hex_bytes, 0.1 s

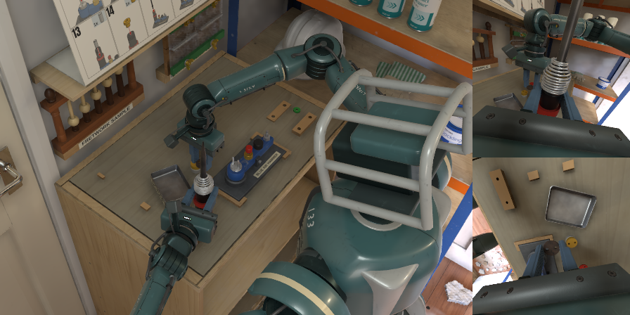R -46 1108 931, 2 100 -1, -80 2 60, 30. L -31 1013 768, 31 9 95, 95 0 -31, 35. Base. Camera 2101, 3 76 65, 100 -4 0

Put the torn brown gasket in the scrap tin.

89188687F800800800CC0800800800800800800C42800800800
